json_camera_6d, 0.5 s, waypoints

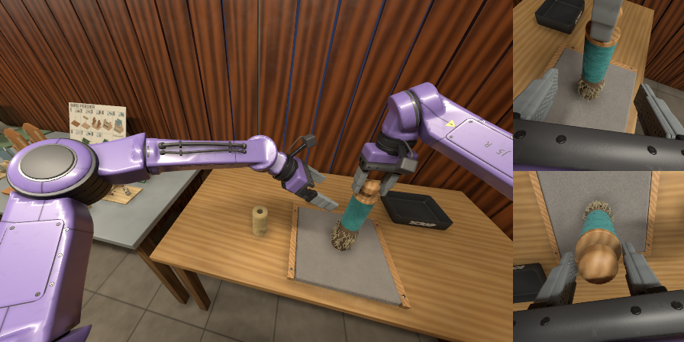R 302 46 458, 0 79 61, -99 -9 12, 56. L 185 54 466, 84 44 31, -3 60 -80, 94. Base. Camera 624, 0 -79 -61
{"right": {"position": [0.302, 0.046, 0.458], "rotation": [-0.146, 0.601, -0.786, -0.989, -0.088, 0.117], "gripper": 0.056}, "left": {"position": [0.185, 0.054, 0.466], "rotation": [0.539, -0.662, -0.521, -0.028, 0.604, -0.797], "gripper": 0.094}, "base": [0.000, 0.000, 0.000]}

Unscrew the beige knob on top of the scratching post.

{"right": {"position": [0.302, 0.046, 0.458], "rotation": [-0.043, 0.607, -0.793, -0.999, -0.027, 0.034], "gripper": 0.030}, "left": {"position": [0.185, 0.054, 0.466], "rotation": [0.539, -0.662, -0.521, -0.028, 0.604, -0.797], "gripper": 0.094}, "base": [0.000, 0.000, 0.000]}
